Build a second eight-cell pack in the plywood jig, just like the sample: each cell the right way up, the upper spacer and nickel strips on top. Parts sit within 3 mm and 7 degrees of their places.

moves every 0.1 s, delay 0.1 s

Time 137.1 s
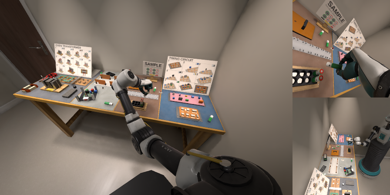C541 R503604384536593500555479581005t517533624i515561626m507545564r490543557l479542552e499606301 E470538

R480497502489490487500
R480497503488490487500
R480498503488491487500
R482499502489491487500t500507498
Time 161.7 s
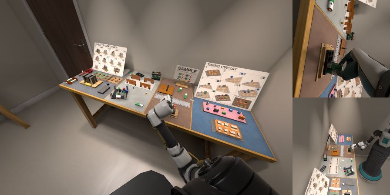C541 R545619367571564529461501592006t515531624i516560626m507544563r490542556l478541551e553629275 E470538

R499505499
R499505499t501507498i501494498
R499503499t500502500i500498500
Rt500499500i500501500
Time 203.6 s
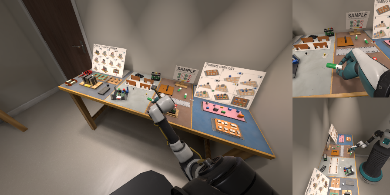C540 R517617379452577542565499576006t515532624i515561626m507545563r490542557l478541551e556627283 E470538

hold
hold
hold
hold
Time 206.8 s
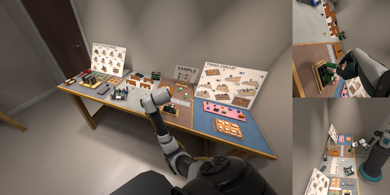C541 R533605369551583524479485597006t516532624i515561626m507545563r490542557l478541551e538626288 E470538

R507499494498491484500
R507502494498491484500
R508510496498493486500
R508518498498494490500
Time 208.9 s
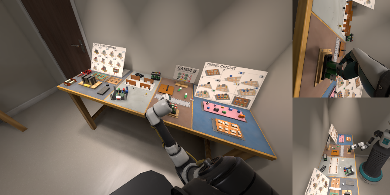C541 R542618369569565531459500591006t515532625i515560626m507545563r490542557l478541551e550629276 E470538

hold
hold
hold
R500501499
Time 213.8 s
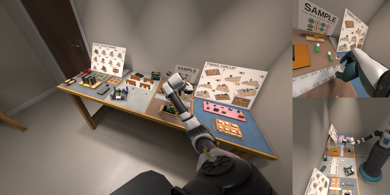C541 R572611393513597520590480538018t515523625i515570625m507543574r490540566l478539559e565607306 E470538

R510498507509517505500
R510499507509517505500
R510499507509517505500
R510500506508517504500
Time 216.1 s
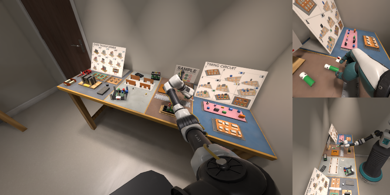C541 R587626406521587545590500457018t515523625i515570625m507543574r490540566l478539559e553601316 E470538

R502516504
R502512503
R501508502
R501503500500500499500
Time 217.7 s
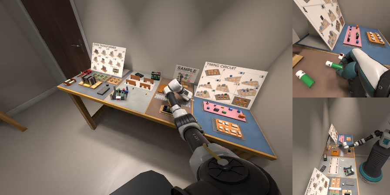C541 R589635408522586545590500456005t516532625i516561626m507543574r490540566l478539559e550600317 E470538

Rt500513496i501489496m500500497r500500497l501501497
Rt499507498i500494498m500500497r500500497
Rm500500497r500500497l500500498
Rt500507498i501493498m500500497r500500497l500500498
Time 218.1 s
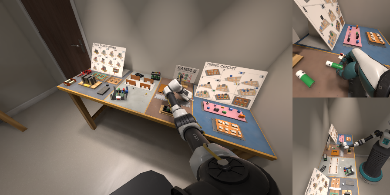C541 R588635408522586545590500456005t516533624i515561625m507544570r490540562l479540556e550600317 E470538

Rm500500497r500500497l500500498
hold
R499492499m500500497r500501498l500501498
R499479498
R496470497497497499500
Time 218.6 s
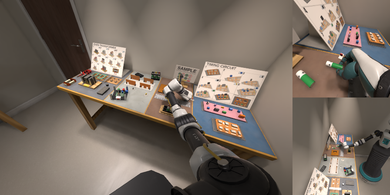C541 R588634408522586545590500456005t516532624i515561625m507544565r490541558l479541553e550600317 E470538

R491470494493493496500m500501499r499501499l500501499
R486476492489489493500
R484482490487488492500
R484486490487488493500
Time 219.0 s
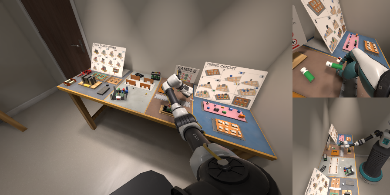C541 R584624406523590537594489467005t516532624i515561625m507545564r490542557l478542552e550600317 E470538

R484489491487488493500
R484490491487488493500
R483490491487488492500
R483490491487488492500
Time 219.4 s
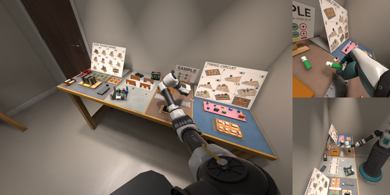C541 R578620402527593524596475487005t516532624i515561625m507545564r490542557l478542552e547602316 E470538

R484491491487488493500
R484492491488488493500
R483492490487487493500
R483492490487487493500
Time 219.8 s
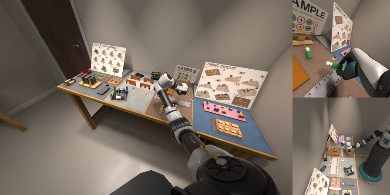C541 R571617398535593511593464512005t516532624i515561625m507545564r490542557l478542552e543606314 E470538

R483492490487488493500
R484492491487488492500
R483492491487488492500
R483492491488488493500
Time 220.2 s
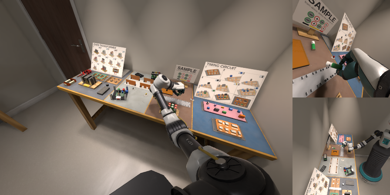C541 R565614395542591501585459533005t516532624i515561625m507545564r490542557l478542552e540608312 E470538

R483492490488488493500
R484492490487488493500
R484493490487488493500
R484493490487488493500
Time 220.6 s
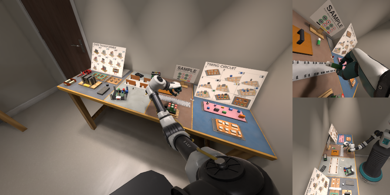C541 R559612391552585493574460554005t516532624i515561625m507545564r490542557l478542552e536610310 E470538

R483493490487487493500
R483492490487487493500
R483493490487488493500
R483493490487488492500
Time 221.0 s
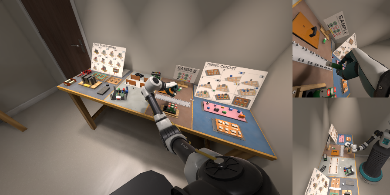C541 R552609387562578488558465573005t516532624i515561625m507545564r490542557l478542552e532613307 E470538

R483493490487488492500
R483493489487488493500
R483493489487488493500
R483494489487487493500
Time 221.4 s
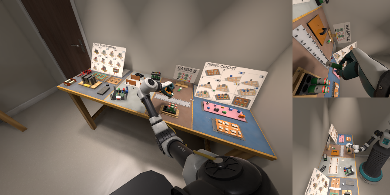C541 R546607383572568486541475588005t516532624i515561625m507545564r490542557l478542552e527615304 E470538

R484495489488488493500
R484497489487488493500
R485499489487488493500
R487505489488489493500
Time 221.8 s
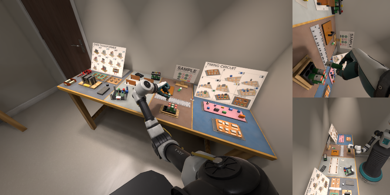C541 R540605380581558488523489597005t516532624i515561625m507545564r490542557l478542552e522617300 E470538

R490513490490490494500
R495519492493493496500
R500520495
R502516497
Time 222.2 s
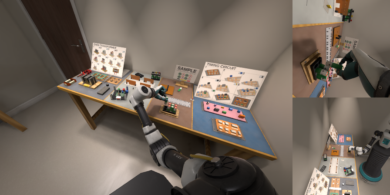C541 R537611377586550491510500599005t516532624i515561625m507545564r490542557l478542552e520621294 E470538

R501508498t502507499r500501500
hold
hold
hold
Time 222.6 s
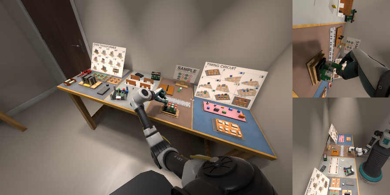C541 R537615376586551491510500599005t517532625i515561625m507545564r490542557l478542552e521622292 E470538

R504499498499500501500
R507501497497500502500t499507498
R506502497
R502503498
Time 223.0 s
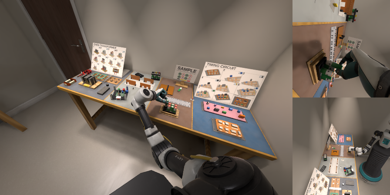C541 R539616376585552490510503599005t517532625i515561625m507545564r490542557l478542552e523622292 E470538

R500502499
R499502499
R500502499
R500502498
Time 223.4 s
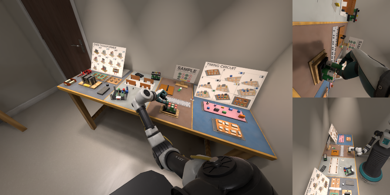C541 R539617376585552490510503599005t517532625i515561625m507545564r490542557l478542552e524623292 E470538

R500503498
R499503499
hold
R500499499
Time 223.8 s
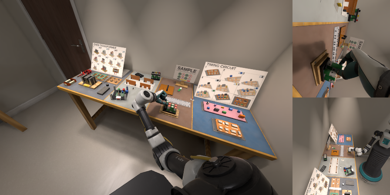C541 R539619376585552490510503599005t517532625i515561625m507545564r490542557l478542552e524623291 E470538

hold
hold
hold
R499501499
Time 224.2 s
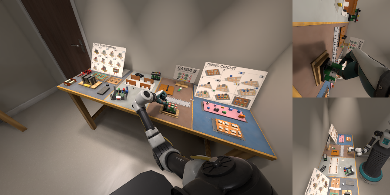C541 R539619376585552490510503599005t517532625i515561625m507545564r490542557l478542552e524623291 E470538

R499503499
R499505498
R500505498t500505498i501494498
R500503499t500502499i500498499
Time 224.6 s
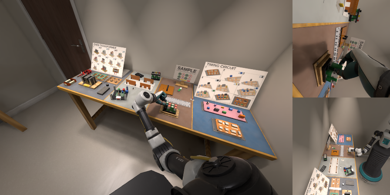C541 R539621376585552490510503599005t517532625i515561625m507545564r490542557l478542552e524623291 E470538

R500500499t500499500i500501500
Rt500497500i500503500
Rt500495500i500505500
Rt499494500i499506500m500500502r500500503l500500502
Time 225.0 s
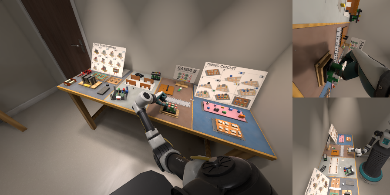C541 R539622376585552490510503599009t517530625i515563625m507545564r490542557l478542552e524624290 E470538

Rt499496500i500504500m500499507r500500504l500498505
Rm500498505r500499503l500499503
Rt499500500m500498505r500497504l501498504
Rm499499503r500498504
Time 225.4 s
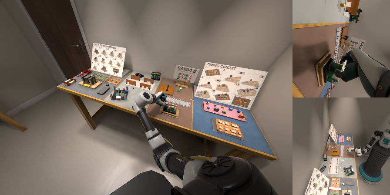C541 R539622376585552490510503599015t516526624i515568625m507543570r490541561l478540556e524624290 E470538

Rr500499504l501499503
Rm500501502
Rr500500502l500500501
Rm500501502l500500501
R501492499501501500500
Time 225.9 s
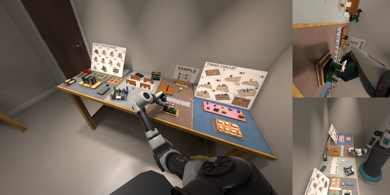C541 R539622376585552490510503599015t515526625i516568625m507543573r490540566l479539559e524624290 E470538

R503480499502502501500
R510474501505504504500
R518478502508507507500
R524484503511510509500t500497500i500502500
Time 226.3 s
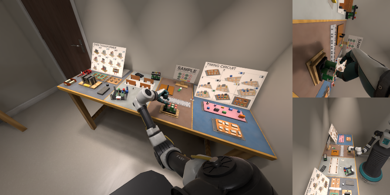C541 R542616376582555489514499599015t515526625i516568625m506543574r490540566l479539560e525622293 E470538

R526489503512512510500
R526492503513512510500t500498500
R525494502513512510500
R525495502512512509500i499500500
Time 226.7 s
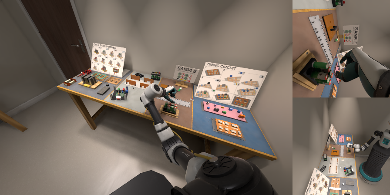C541 R552613378572568487531485594018t515523625i516570625m506543574r490540566l479539560e535620298 E470538

R525495502512513509500
R525496502513513508500
R524496502513513508500
R524497502512513508500
